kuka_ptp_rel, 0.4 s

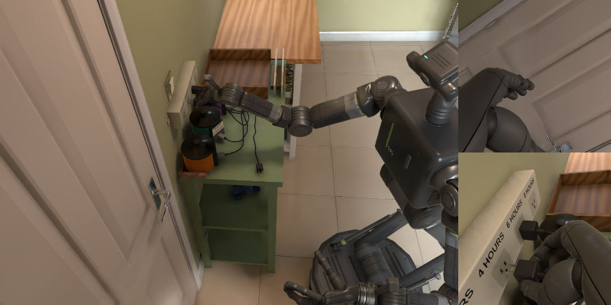R joints 57 19 -2 70 -30 -88 105, 652 -506 1086, 71 -22 -67, -32 -95 -2, 9, tips 14 31 124, 16 65 125, 7 45 63, -10 43 56, -22 42 51. L joints 1 30 20 123 69 -33 69, 477 300 1140, 55 -82 16, -83 -56 -2, 96, tips 15 12 123, 21 -106 124, 4 -106 125, -13 -107 122, -28 -104 102. Torso joints 323. Base. Camera 675 698 2056, -7 -68 -73, -98 18 -7

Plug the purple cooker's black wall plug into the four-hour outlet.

R: PTP_REL {A1 1.45, A2 -0.17, A3 -0.25, A4 -2.95, A5 -0.25, A6 1.43, A7 0.66}
R: GRIP(0.0)
